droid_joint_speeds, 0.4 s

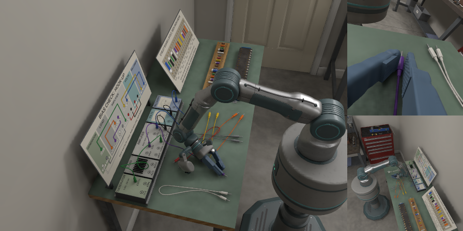R joints -4 69 88 26 87 1, 399 139 19, -84 38 -40, 35 92 15, 10. Torso joints 267. Base. Camera 252 995 1328, 26 -63 -73, -94 -33 -5

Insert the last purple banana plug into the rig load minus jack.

[-0.12, -0.43, 0.26, -0.14, -0.18, 0.11, 1.00, 0.000, 0.000, 0.000, 0.000]
